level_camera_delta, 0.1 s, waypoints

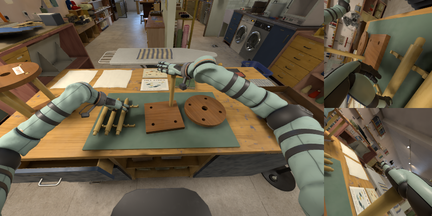R 30 303 463, -29 89 35, -59 -45 66, 24, tips 46 87 62, 22 118 84, 3 129 86. L -218 442 376, 0 93 36, -100 0 -2, 43, tips 13 -11 104, 18 -67 106, 3 -67 105. Camera 511, 0 75 67, 100 0 0

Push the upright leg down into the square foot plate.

R500516503501500503499t500500501i501502497m500500500 L500501503499500499499t500500500
